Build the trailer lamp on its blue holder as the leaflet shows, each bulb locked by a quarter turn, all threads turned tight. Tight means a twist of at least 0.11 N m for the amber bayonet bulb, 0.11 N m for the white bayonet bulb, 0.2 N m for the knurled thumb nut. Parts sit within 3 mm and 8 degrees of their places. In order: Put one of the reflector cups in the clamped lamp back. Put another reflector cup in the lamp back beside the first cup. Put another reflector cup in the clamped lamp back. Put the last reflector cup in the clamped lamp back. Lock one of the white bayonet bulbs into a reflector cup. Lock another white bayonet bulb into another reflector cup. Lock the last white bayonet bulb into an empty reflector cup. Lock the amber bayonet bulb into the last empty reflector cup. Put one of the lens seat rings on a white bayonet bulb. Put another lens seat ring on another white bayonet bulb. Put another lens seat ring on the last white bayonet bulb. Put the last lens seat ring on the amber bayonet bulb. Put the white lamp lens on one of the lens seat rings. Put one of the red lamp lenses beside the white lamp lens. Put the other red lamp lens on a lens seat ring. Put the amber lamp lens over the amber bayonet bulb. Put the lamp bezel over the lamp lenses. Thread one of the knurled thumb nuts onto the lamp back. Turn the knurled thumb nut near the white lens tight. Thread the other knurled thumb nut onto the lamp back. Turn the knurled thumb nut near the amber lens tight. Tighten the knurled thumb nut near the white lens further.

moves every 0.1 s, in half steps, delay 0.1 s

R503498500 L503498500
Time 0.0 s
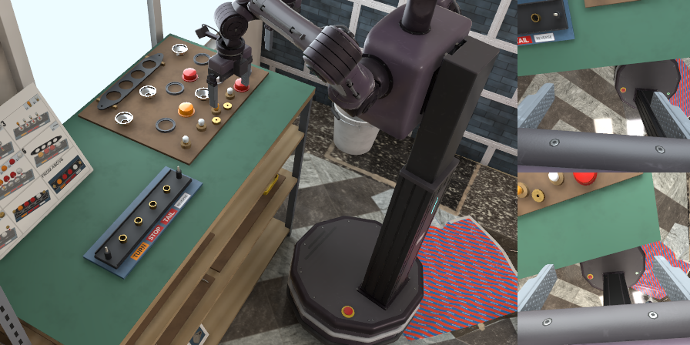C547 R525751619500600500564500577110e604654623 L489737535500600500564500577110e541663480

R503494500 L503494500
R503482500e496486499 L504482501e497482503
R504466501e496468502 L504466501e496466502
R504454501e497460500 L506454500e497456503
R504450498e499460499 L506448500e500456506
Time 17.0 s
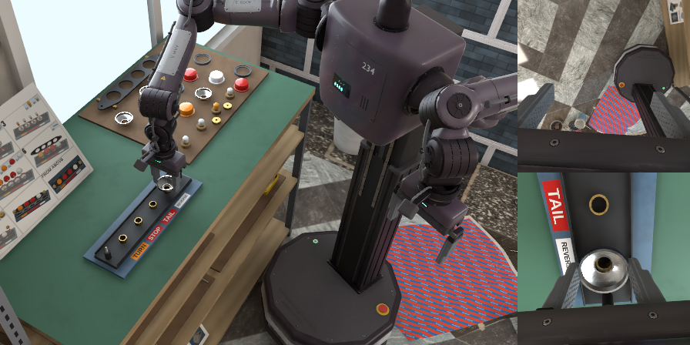C547 R446800511500600500412500547054e466700576 L579712407500600500439500579110e645639446

hold
hold
hold
hold
R500496500
hold
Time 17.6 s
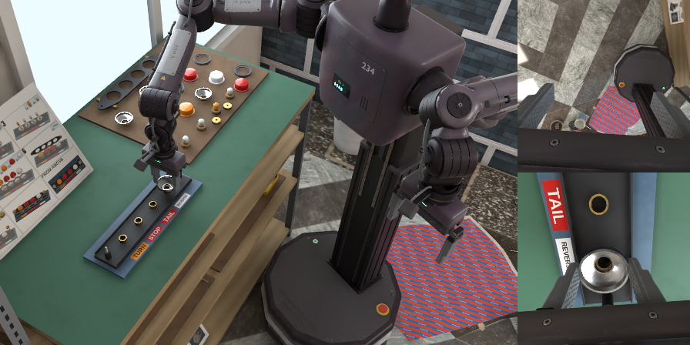C547 R446800511500600500412500547054e466700576 L579712407500600500439500579110e646639446

R500496503
R500500503
R501506501
R501510501
R501510501
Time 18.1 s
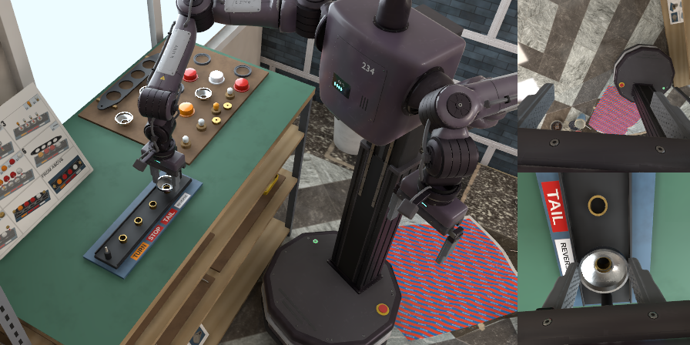C547 R446800511500600500412500547054e466700576 L579712407500600500439500579110e646639446

R503510503
R503510503
R501508501
hold
hold
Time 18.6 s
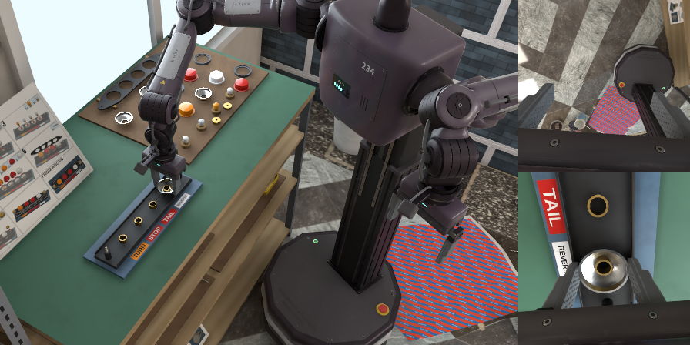C547 R446803511500600500412500547054e466701575 L579712407500600500439500579110e646639446

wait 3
R501502501
hold
hold
R501502501499502499512
hold
R501502501500500500500
hold
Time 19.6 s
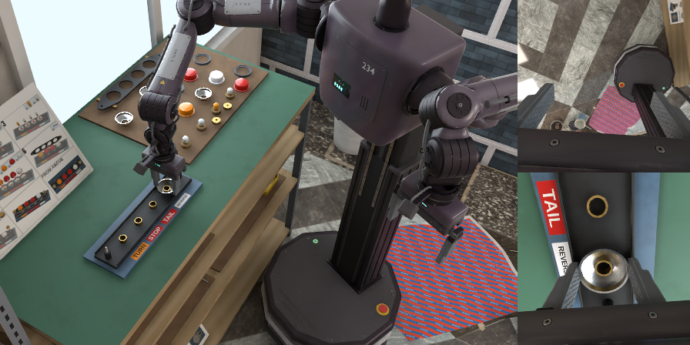C547 R446803511500600500412500548054e466701575 L579712407500600500439500579110e645639446

hold
hold
R501494501
R501482501
R502466507
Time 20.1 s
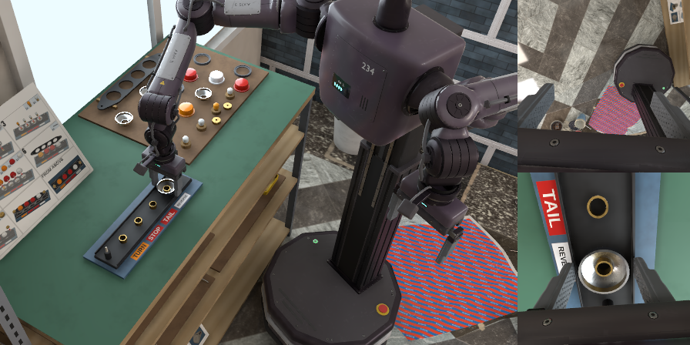C547 R446803511500600500412500547066e466702575 L579712407500600500439500579110e646639446

R505446521
R509440543
R514454577
R520474604500500500504
R522492619
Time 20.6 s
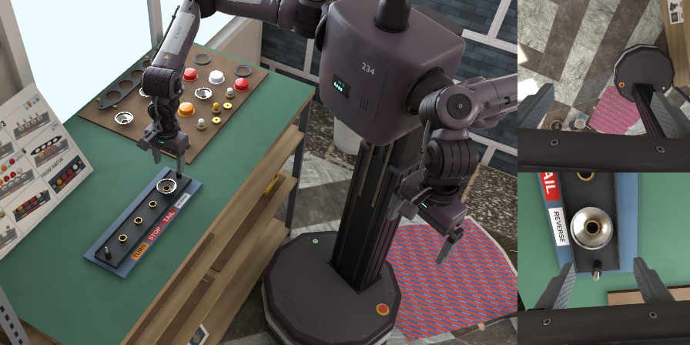C547 R448791524500600500412500548066e468696587 L579712407500600500439500579110e646639446

R522504622
R524508623
R524506623
R524506623
R524506623
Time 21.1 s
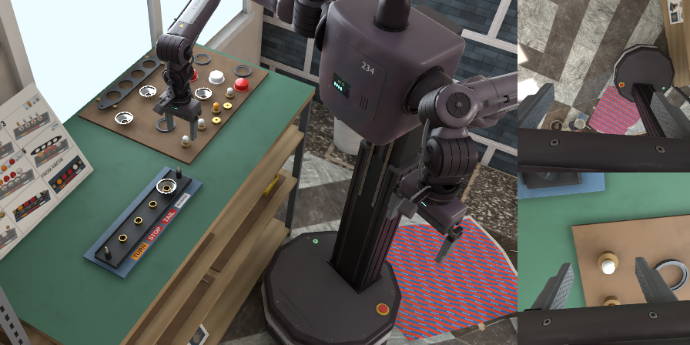C547 R454792558500600500412500547070e483697617 L579712407500600500439500579110e645639446

R524506623
R525506622e591504560
R524506620e592508550
R524506620e590506540
R522508616
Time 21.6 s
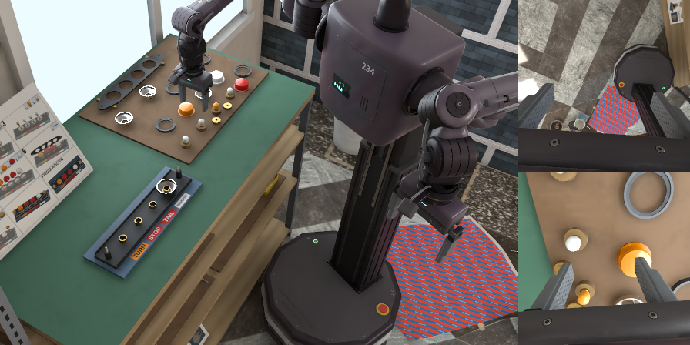C547 R460793589500600500412500547070e509697637 L579712408500600500439500579110e645639446

R520514607
R519524590
R513530563
R506528532
R503520511
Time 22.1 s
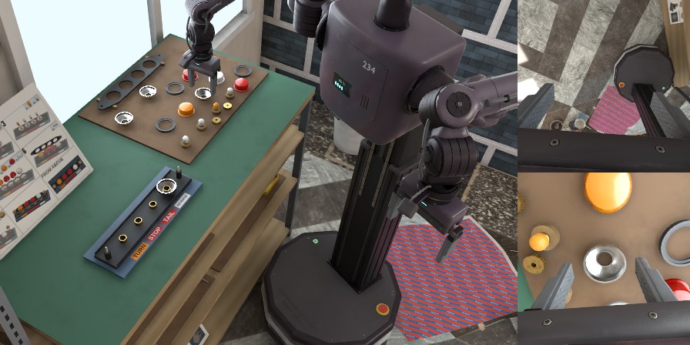C547 R465800616500600500412500547070e524696642 L579712408500600500439500579110e645638446

R503510503
hold
hold
hold
hold
